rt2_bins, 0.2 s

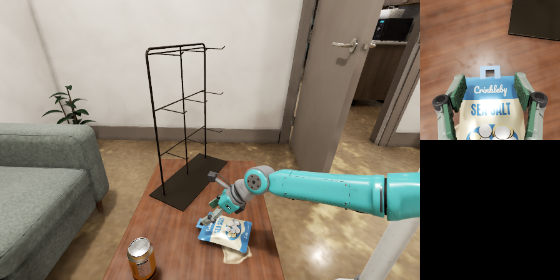R 865 -324 80, 63 -18 -76, -27 -96 0, 68. Camera 838 195 628, 4 -89 -46, -100 -5 0

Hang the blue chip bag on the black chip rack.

0 140 125 115 127 129 128 101
